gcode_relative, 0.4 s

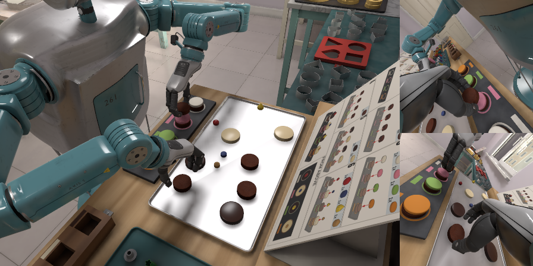R 467 -147 849, 0 0 -100, 34 94 0, 58, tips 15 10 125, 22 83 125, 4 84 125. L 356 46 878, 0 0 -100, 0 100 0, 39, tips 15 -19 125, 21 -73 126, 4 -73 125. Base. Camera 740 -489 1403, -37 61 -70, 88 47 -6

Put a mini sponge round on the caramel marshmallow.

T1 G91 G1 X0.8 Y-0.3 Z-0.8 A0.0 B0.0 C0.0 S58.2
T2 G91 G1 X-1.1 Y-0.8 Z-0.6 A0.0 B0.0 C0.0 S37.3
